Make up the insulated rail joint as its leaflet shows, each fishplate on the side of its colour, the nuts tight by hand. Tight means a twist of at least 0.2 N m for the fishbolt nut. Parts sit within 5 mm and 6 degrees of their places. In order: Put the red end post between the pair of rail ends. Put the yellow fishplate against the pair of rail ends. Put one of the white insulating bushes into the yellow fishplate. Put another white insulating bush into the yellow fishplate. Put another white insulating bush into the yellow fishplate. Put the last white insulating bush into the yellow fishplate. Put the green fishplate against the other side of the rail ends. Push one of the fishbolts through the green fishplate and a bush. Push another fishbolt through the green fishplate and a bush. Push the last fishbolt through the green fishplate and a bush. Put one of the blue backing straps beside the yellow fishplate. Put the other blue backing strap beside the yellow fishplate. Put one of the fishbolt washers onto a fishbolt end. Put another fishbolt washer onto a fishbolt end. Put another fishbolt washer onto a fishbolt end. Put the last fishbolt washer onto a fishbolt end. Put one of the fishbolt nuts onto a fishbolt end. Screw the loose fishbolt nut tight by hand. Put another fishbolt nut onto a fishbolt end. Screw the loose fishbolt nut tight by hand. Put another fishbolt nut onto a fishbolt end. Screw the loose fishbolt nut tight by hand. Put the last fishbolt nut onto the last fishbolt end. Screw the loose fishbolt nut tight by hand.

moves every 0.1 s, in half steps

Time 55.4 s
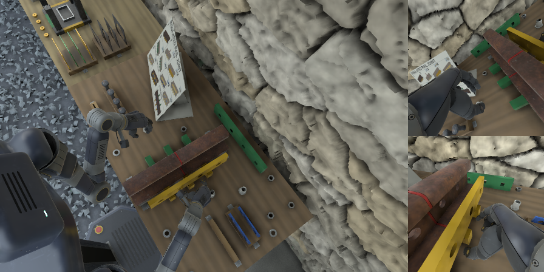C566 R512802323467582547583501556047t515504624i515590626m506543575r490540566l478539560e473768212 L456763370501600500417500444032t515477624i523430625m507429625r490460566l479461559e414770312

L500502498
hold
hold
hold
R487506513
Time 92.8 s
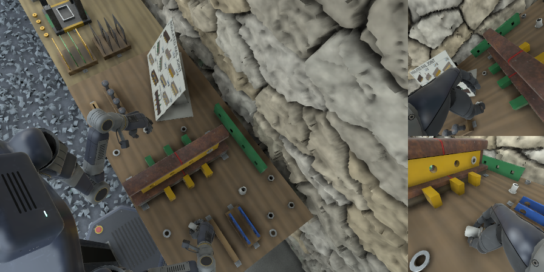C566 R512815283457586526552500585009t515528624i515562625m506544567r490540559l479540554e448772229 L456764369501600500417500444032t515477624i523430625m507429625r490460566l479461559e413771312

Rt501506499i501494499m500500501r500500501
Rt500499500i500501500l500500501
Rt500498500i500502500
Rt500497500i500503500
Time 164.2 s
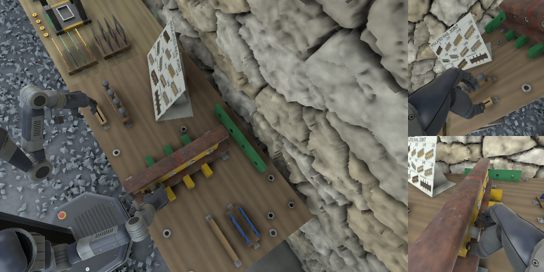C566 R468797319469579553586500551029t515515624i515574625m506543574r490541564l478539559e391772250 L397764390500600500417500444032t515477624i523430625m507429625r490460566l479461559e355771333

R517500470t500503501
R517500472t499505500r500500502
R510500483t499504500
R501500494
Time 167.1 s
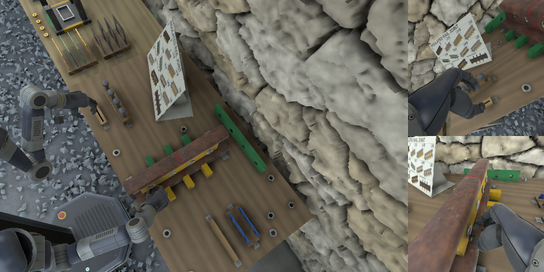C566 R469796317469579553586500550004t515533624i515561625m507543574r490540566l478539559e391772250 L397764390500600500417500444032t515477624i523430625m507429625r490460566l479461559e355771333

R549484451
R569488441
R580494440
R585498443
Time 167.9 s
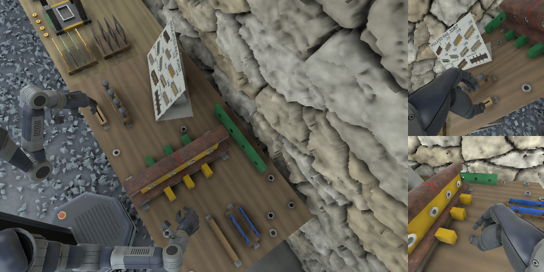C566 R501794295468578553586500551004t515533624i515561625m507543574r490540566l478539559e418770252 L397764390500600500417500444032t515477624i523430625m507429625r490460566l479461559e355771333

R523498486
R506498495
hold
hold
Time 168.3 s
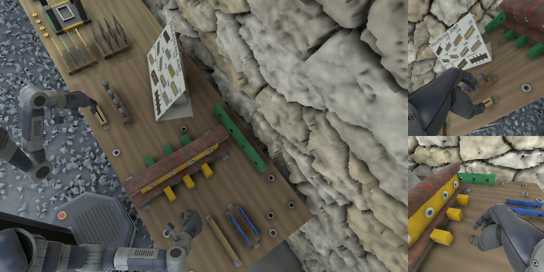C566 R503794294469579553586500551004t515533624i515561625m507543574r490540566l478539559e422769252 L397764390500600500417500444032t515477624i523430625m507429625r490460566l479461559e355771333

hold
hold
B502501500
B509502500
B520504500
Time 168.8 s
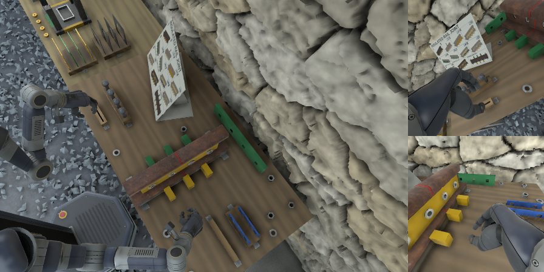C566 R504794295469579554586500550004t515533624i515561625m507543574r490540566l478539559e422769253 L398763391501600500417501444032t515477624i523430625m507429625r490460566l479461559e356771334

B530506499
B538508499
B545510499
B550511499
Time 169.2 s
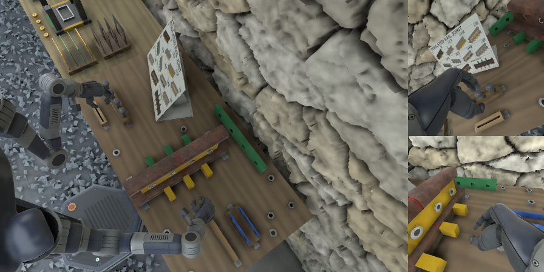C566 R517794309469579553587500550004t515533624i515561625m507543574r490540566l478539559e434769264 L412764405500600500417500444032t515477624i523430625m507429625r490460566l479461559e368771346

B553512499
B555512499
B554512498
B551511498
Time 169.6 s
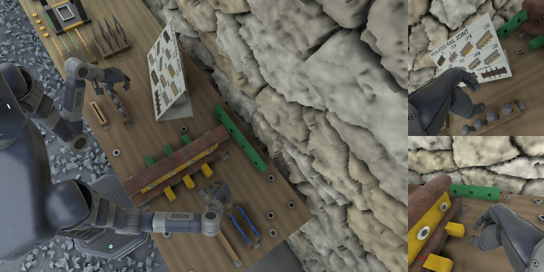C566 R534794326469579553587500550004t515533624i515561625m507543574r490540566l478539559e451769282 L430764423500600500417500445032t515477624i523430625m507429625r490460566l479461559e385771364

B547510499
B542509500
B534508499
B525505499
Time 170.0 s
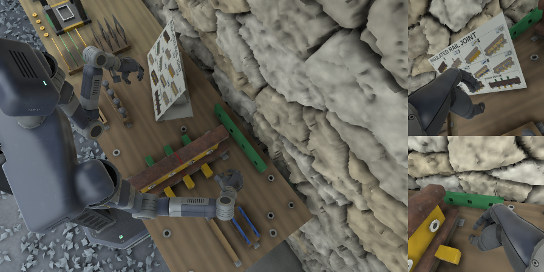C566 R547795338469579553587500550004t515533624i515561625m507543574r490540566l478539559e464769295 L442764436500600500417500445032t515477624i523430625m507429625r490460566l479461559e398771378

B515503500
hold
hold
hold
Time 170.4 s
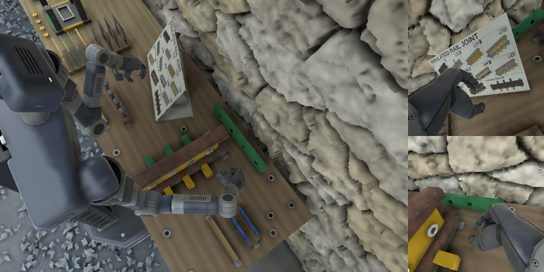C566 R548794340469579554587500550004t515533624i515561625m507543574r490540566l478539559e466769298 L443763437500600500417500445032t515477624i523430625m507429625r490460566l479461559e401771380

hold
hold
hold
hold
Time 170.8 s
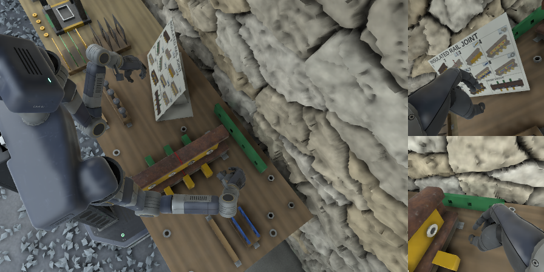C566 R548794340469579553587500550004t515533624i515561625m507543574r490540566l478539559e467769298 L444764437500600500417500445032t515477624i523430625m507429625r490460566l479461559e401771380

hold
hold
Rt500498500i500503501m500500501
Rt499488502i500514503m499501512
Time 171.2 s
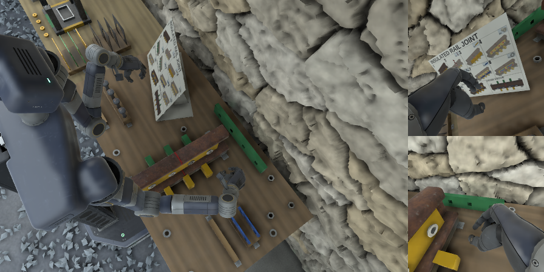C566 R548794340469579554587500550006t515532624i515563626m507543575r490540566l478539559e466769298 L443764437500600500417500445032t515477624i523430625m507429625r490460566l479461559e401771380

Rt500475502i503527502m498516536
Rt500464500i506535499m497540547
R498498500t501470498i507528497m500558535
Rt500479496i506518496m502540515
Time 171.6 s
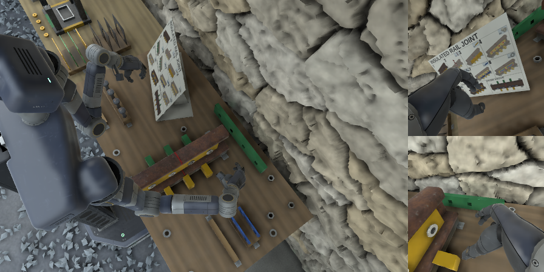C566 R548794340469579554587500550076t515498626i521598626m504580624r490540566l478539559e467769298 L444764437500600500417500445032t515477624i523430625m507429625r490460566l479461559e401771380

Rm502522501
Ri501503499m501511499
hold
hold
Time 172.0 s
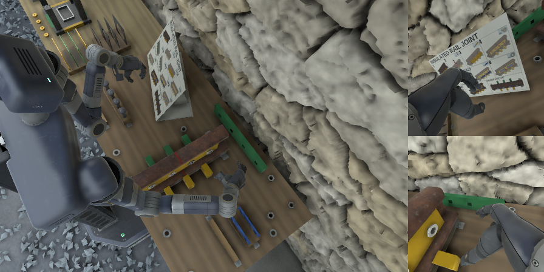C566 R548794340469579554587500550096t515488623i524606624m506606625r490540566l478539559e467769298 L443764437500600500417500445032t515477624i523430625m507429625r490460566l479461559e401771380

hold
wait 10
Re503500486
Re501498474
Re501498474
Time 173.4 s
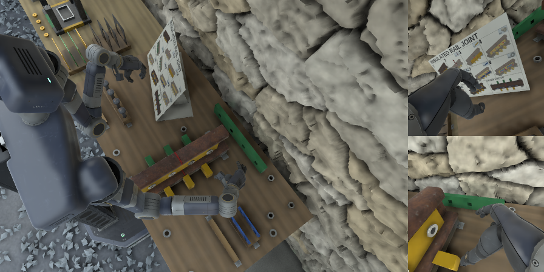C566 R548794340469579553587500550096t515488623i524606624m506607625r490540566l478539559e467769295 L443764437500600500417500445032t515477624i523430625m507429625r490460566l479461559e401771380

Re501498474
Re503498474
Re503496474
Re503494472
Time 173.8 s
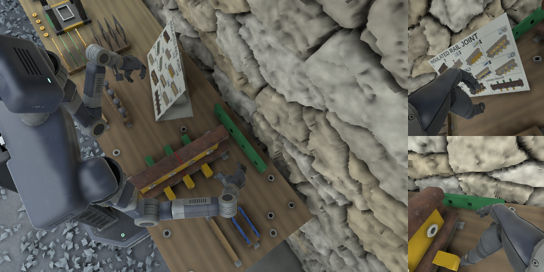C566 R548794340469579553587500550096t515488623i524606624m506607625r490540566l478539559e467768290 L443764437500600500417500445032t515477624i523430625m507429625r490460566l479461559e401771380

Re503494474
hold
hold
hold
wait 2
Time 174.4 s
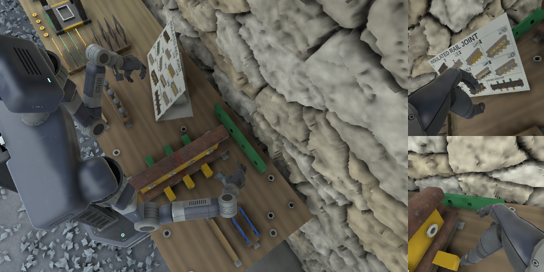C566 R548794340469579554587500550096t515488623i524606624m506607625r490540566l478539559e467768286 L443764437500600500417500445032t515477624i523430625m507429625r490460566l479461559e401771380

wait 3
L498500500
R498496500t500510501i500491501m500494500
R498484504t500517501i500484501m500487500
R501472512498500498500t500516501i500486500m500487500
R507468529491498493500t500514500i500488500m500487500
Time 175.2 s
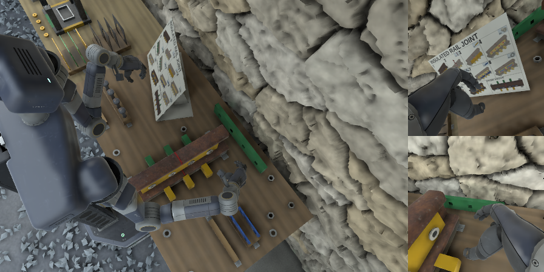C566 R549790342470580552587500550072t515504624i523590625m506594625r490540566l478539559e468767286 L444764437500600500417500445032t515477624i523430625m507429625r490460566l479461559e401771380

R513470547485498489500t500514500i500487500m500487500
R518478557481498488500t500513500i500487500m500488500
R518488561479498488500t500510500i500489500m500488500
R516492563479498486500t500502500i500495500m500490500
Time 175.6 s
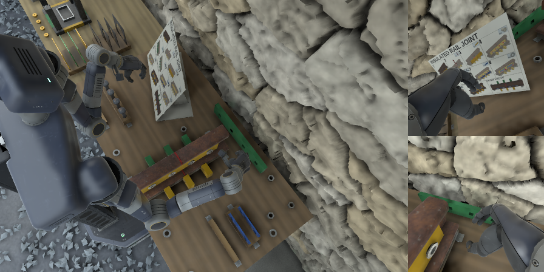C566 R554787354477589539586500551042t515519624i524575625m506578625r490540566l478539559e475765288 L444764437500600500417500445032t515477624i523430625m507429625r490460566l479461559e401771380

R516494563479498486500t500502500i500497500m500496500
R518496563479498486500t500499500i500499500m500501500e546476516
R518498563481496486500t501506500i500496500m500499500r500500499
R518498563481496486500t500502500i501500500r500500501
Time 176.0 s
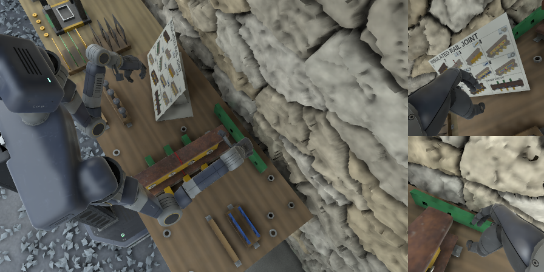C566 R558787368485596523584500554037t515521624i524572625m506575625r490540565l478539559e485760292 L444764437500600500417500445032t515477624i523430625m507429625r490460566l479461559e401770380

R516498563478498484500t501507499i500497499m500496499r500500499
R516500561478498484500t500499500i500502500m500499500r500500501
R516502561479498486500
R516508561481498486500
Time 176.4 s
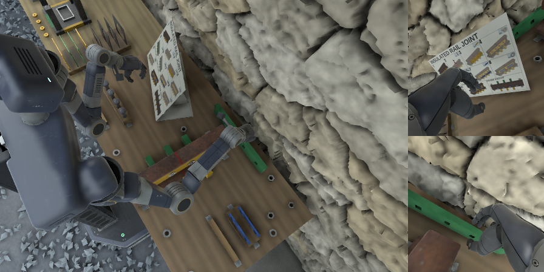C566 R563788381495600507583500555036t515522624i524573625m506573625r490540566l478539559e494753301 L444764437500600500417500445032t515477624i523430625m507429625r490460566l479461559e401771380

R515516555483498488500
R509522533489498493500
R503522514
R498514504500500498500
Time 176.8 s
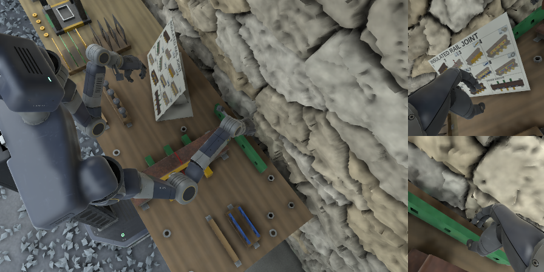C566 R565793387499600500583501556037t515521624i524573625m506573625r490540566l478539559e498749309 L444764437500600500417500445032t515477624i523430625m507429625r490460566l479461559e400771380

hold
hold
hold
R502526500t500502500i500497500m500497500
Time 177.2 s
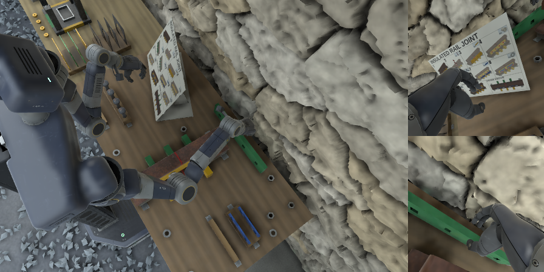C566 R566793387500600500583500556037t515521624i524573625m506573625r490540566l478539559e498749309 L443764437500600500417500445032t515477624i523430625m507429625r490460566l479461559e400771380

R502552500502502500500t500505500i500498500m500498500r500500499
R500550500t500502500i500498500m500498500r499500500
R500534500t500505499i500498500m500498500r500500499
R498516498t501512497i499493499m500494498r500500497l501500498
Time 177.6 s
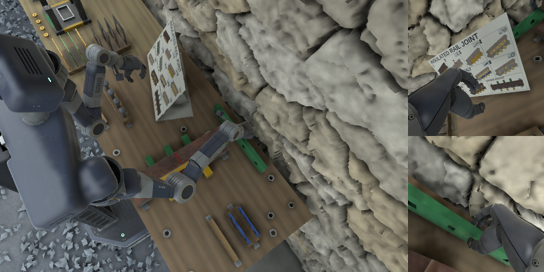C566 R566803388500600500583500555029t515526624i524570625m506570625r490540566l478539559e496750311 L444764437500600500417500445032t515477624i523430625m507429625r490460566l479461559e401771380

Rt500499500i500499500m500499500r501500500l501500500
Rm500501501r500500501l500500501
Rt499492502
Rt500501501i500497501m500497501
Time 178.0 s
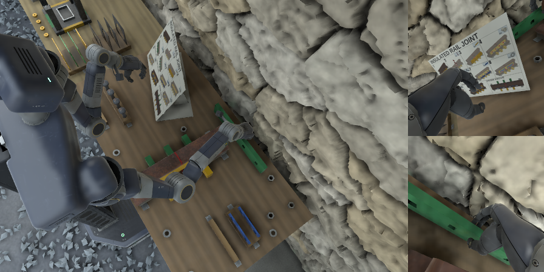C566 R566803387500600500583500555030t515524624i524569625m506570625r490540566l478539559e496751310 L443764437500600500417500445032t515477624i523430625m507429625r490460566l479461559e400771380

Rt500504500i500496500m500495500
Rt500506500i500495500m500495500
Rt500505500i500494500m500494500
Rt500504500i500495500m500495500
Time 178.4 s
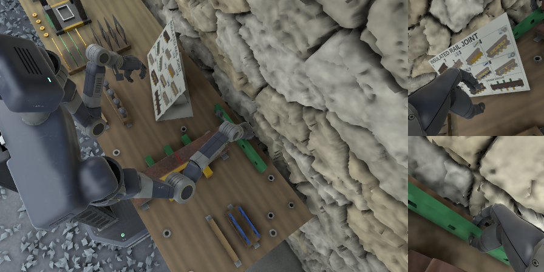C566 R566803387500600500583500555018t515530624i524564626m506564626r490540566l478539560e496751310 L444764437500600500417500445032t515477624i523430625m507429625r490460566l479461559e400771380

Rt500504500i500499500m500499500
Rt500501499i500497499m500498499
Rt501511497i499492498m500493497r500500499l501500499
Rt502522492i498487496m500487495r500500497l501500497
Rt503529488i497484494m499485493
Rr500500497l501500497
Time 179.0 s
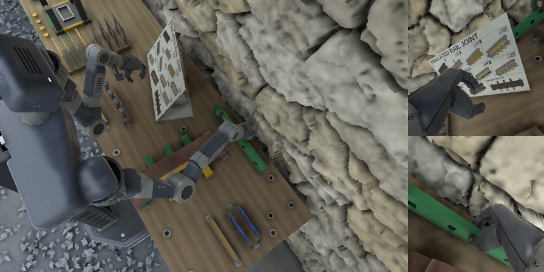C566 R566803387500600500583500555014t515532624i524562626m506562625r490540564l479539557e496751310 L444764437500600500417500445032t515477624i523430625m507429625r490460566l479461559e400771380

Ri498484494m499485493r500500497l501500498
Rl500500498
R500498500r500500497l500500498
hold
Rr500501497l500501498
